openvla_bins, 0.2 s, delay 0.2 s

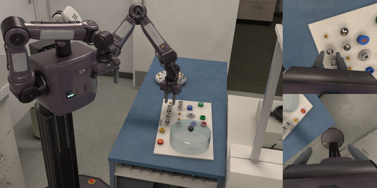R -157 -38 1500, -2 86 51, -71 35 -62, 110. L 160 44 1925, -1 86 51, 87 26 -41, 34. Base. Camera 1952, 1 -86 -51

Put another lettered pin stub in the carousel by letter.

128 128 128 128 128 128 255 128 134 131 128 128 128 80 128 128 128
